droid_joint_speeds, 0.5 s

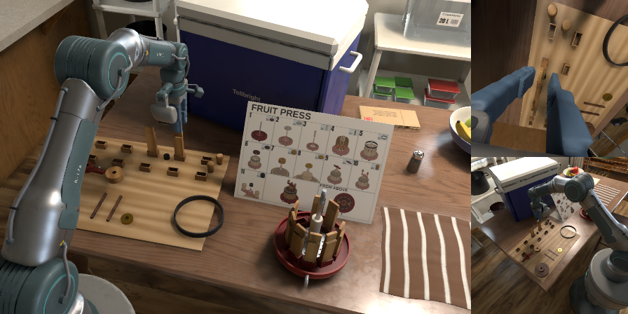R joints 11 46 73 0 61 -92, 686 -131 923, -1 0 -100, -99 16 1, 27. Torso joints 143. Base. Camera -298 -365 1706, 74 4 -67, 7 -100 2

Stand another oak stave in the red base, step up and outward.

[-0.03, 0.02, -0.03, -0.02, 0.01, -0.03, 0.70, 0.000, 0.000, 0.000, 0.000]
